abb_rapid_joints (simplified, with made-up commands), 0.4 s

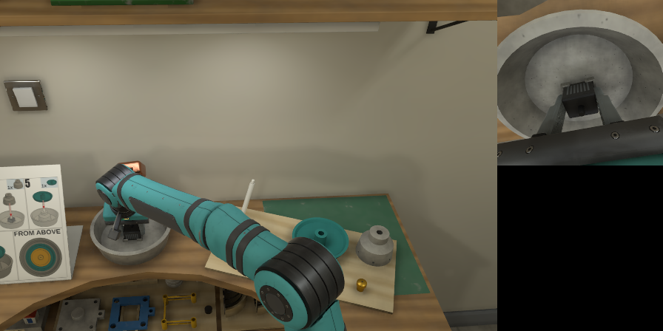R joints -65 20 88 -11 61 46, 445 729 41, 23 10 -97, -39 92 0, 45. Camera -332 165 1034, 74 22 -64, 31 -95 3
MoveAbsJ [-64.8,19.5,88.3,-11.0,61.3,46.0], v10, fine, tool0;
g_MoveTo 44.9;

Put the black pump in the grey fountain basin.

MoveAbsJ [-64.8,19.6,88.3,-10.9,61.4,45.9], v10, fine, tool0;
g_MoveTo 68.9;
